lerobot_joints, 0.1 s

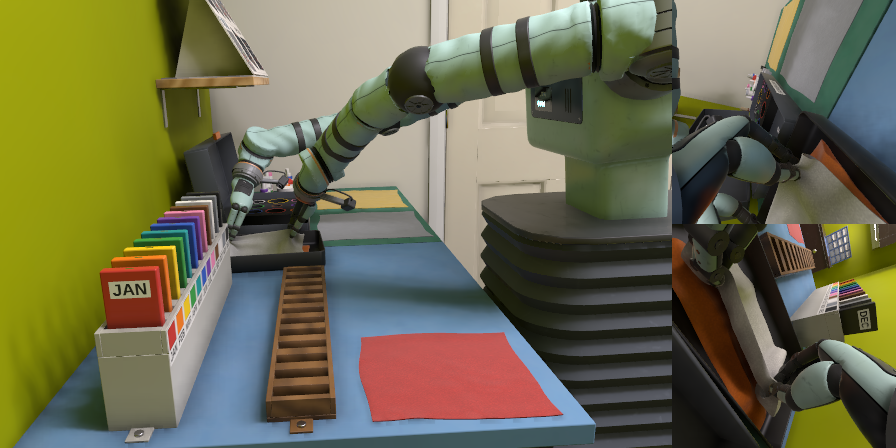R joints 62 38 -49 43 123 -65 -84, 655 -229 47, 41 0 -91, 1 100 0, 0, tips 16 39 102, 17 51 104, 5 41 105. L joints 96 -5 -115 45 131 -10 -43, 523 -230 46, 41 -11 -91, 1 99 -12, 0, tips 11 -33 106, 18 -43 106, 4 -42 106. Torso joints 280. Base. Camera 487 886 345, -4 -97 -25, -100 5 -3
{"right_j1.pos": 62.0, "right_j2.pos": 37.9, "right_j3.pos": -49.1, "right_j4.pos": 42.5, "right_j5.pos": 123.1, "right_j6.pos": -65.3, "right_j7.pos": -83.5, "right_grip.pos": 0, "right_thumb_x.pos": 16.1, "right_thumb_y.pos": 39.3, "right_thumb_z.pos": 102.3, "right_index_x.pos": 17.5, "right_index_y.pos": 50.8, "right_index_z.pos": 103.6, "right_middle_x.pos": 4.7, "right_middle_y.pos": 41.2, "right_middle_z.pos": 104.6, "left_j1.pos": 95.6, "left_j2.pos": -5.4, "left_j3.pos": -114.9, "left_j4.pos": 44.9, "left_j5.pos": 131.1, "left_j6.pos": -9.8, "left_j7.pos": -43.0, "left_grip.pos": 0, "left_thumb_x.pos": 11.3, "left_thumb_y.pos": -32.6, "left_thumb_z.pos": 105.6, "left_index_x.pos": 17.5, "left_index_y.pos": -43.0, "left_index_z.pos": 105.8, "left_middle_x.pos": 4.0, "left_middle_y.pos": -42.3, "left_middle_z.pos": 106.3, "t1.pos": 279.7, "forward.pos": 0.0, "left.pos": 0.0, "turn_left.pos": 0.0}

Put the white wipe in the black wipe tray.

{"right_j1.pos": 61.9, "right_j2.pos": 37.3, "right_j3.pos": -48.5, "right_j4.pos": 40.4, "right_j5.pos": 123.5, "right_j6.pos": -65.7, "right_j7.pos": -85.3, "right_grip.pos": 0, "right_thumb_x.pos": 15.0, "right_thumb_y.pos": 53.2, "right_thumb_z.pos": 95.4, "right_index_x.pos": 16.8, "right_index_y.pos": 45.5, "right_index_z.pos": 102.0, "right_middle_x.pos": 4.4, "right_middle_y.pos": 35.9, "right_middle_z.pos": 101.8, "left_j1.pos": 93.9, "left_j2.pos": -6.9, "left_j3.pos": -113.4, "left_j4.pos": 41.8, "left_j5.pos": 130.8, "left_j6.pos": -11.2, "left_j7.pos": -44.2, "left_grip.pos": 0, "left_thumb_x.pos": 15.4, "left_thumb_y.pos": -58.2, "left_thumb_z.pos": 94.7, "left_index_x.pos": 16.2, "left_index_y.pos": -27.5, "left_index_z.pos": 98.9, "left_middle_x.pos": 4.3, "left_middle_y.pos": -33.7, "left_middle_z.pos": 101.6, "t1.pos": 279.7, "forward.pos": 0.0, "left.pos": 0.0, "turn_left.pos": 0.0}
